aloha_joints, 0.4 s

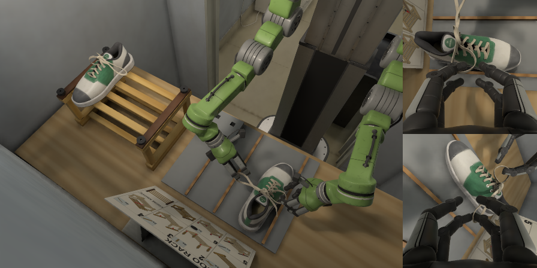R joints 5 -11 73 37 82 -122 -11, 523 -72 116, 1 64 -77, 58 62 53, 23, tips 18 -20 147, 18 19 147, -18 8 146, -18 -2 141. L joints 2 -18 81 39 68 -120 44, 520 101 113, 7 -45 -89, -100 -2 -7, 20, tips 19 23 147, 18 -13 146, -18 -19 146, -18 20 146. Torso joints 749. Base. Camera 880 50 1024, -39 -30 -87, -55 84 -4
[0.039, -0.315, 1.409, 0.683, 1.190, -2.101, 0.764, 0.16, 0.019, 0.023, 0.147, 0.018, -0.013, 0.146, -0.018, -0.019, 0.146, -0.018, 0.020, 0.146, 0.081, -0.199, 1.273, 0.638, 1.439, -2.126, -0.188, 0.18, 0.018, -0.020, 0.147, 0.018, 0.019, 0.147, -0.018, 0.008, 0.146, -0.018, -0.002, 0.141, 0.749, 0.000, 0.000, 0.000]

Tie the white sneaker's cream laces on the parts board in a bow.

[0.008, -0.385, 1.475, 0.695, 1.130, -2.054, 0.967, 0.16, 0.019, 0.023, 0.147, 0.018, -0.013, 0.146, -0.018, -0.019, 0.146, -0.018, 0.020, 0.146, 0.081, -0.198, 1.272, 0.638, 1.438, -2.126, -0.188, 0.19, 0.018, -0.019, 0.147, 0.018, 0.020, 0.147, -0.018, -0.003, 0.140, -0.018, 0.002, 0.139, 0.749, 0.000, 0.000, 0.000]
